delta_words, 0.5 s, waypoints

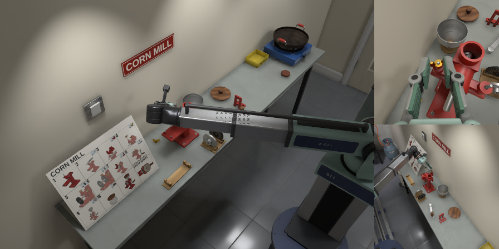R -79 1038 1080, 23 56 80, 97 -2 -26, 21. Base. Camera 1275, 0 74 68, 100 0 0

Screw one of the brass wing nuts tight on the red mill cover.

R right 8 up 7 away 40 tipnear 43 tipleft 13 close 21 B500500500
